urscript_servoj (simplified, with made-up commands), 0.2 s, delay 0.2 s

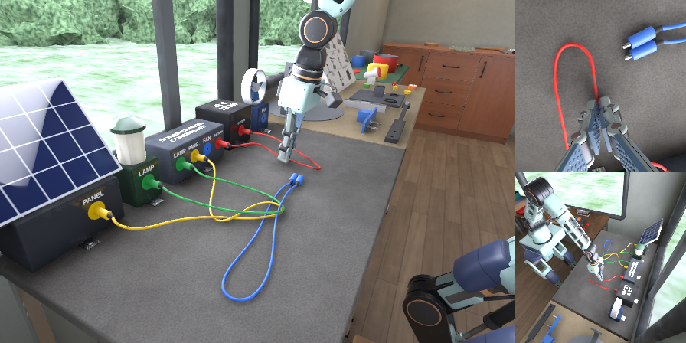R joints 14 41 10 111 -18 19 12, 532 -45 28, 17 -1 -99, 4 100 0, 3. Torso joints 333. Base. Camera 261 608 338, 42 -79 -46, -87 -48 3
servoj([0.2359, 0.7219, 0.1721, 1.9368, -0.3086, 0.3331, 0.2131])
rq_move(250)
set_torso([0.333])
set_base([0.000, 0.000, 0.0000])

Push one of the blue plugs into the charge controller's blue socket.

servoj([0.2384, 0.7292, 0.1703, 1.9367, -0.3129, 0.3229, 0.2083])
rq_move(218)
set_base([0.000, 0.000, 0.0001])
